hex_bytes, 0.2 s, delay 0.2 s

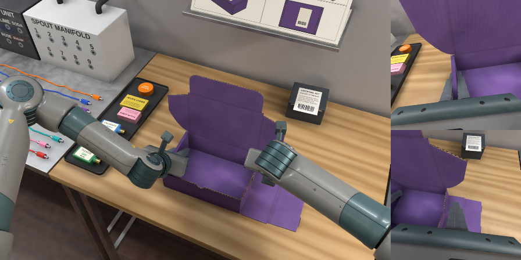R 184 820 590, 13 85 52, 93 8 -36, 0. L -59 902 729, 32 61 73, 92 1 -40, 9. Base. Camera 1785, -2 74 67, 100 2 0

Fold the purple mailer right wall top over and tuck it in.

7639E48C28255F37F4FF9800800800800800800FFD800800800
